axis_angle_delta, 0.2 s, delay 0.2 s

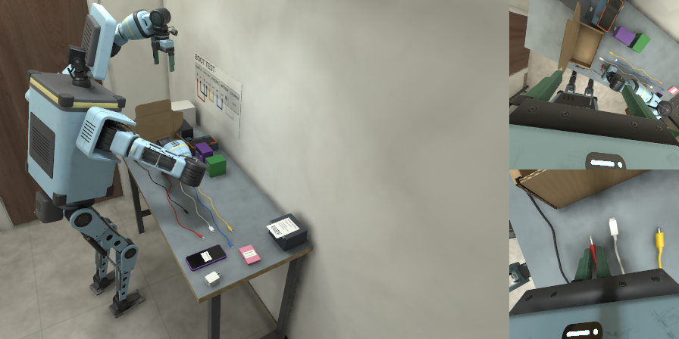R 314 -148 868, 9 32 -94, 96 -27 0, 9. L 429 -48 1367, 0 0 -100, 0 -100 0, 110. Base. Camera -460 -1399 1907, 63 53 -57, 68 -73 7

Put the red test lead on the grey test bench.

right position: 0.0 0.0 -0.5; gripper: 0.0
left position: 0.0 0.0 0.0
base: 0.0 0.0 0.0
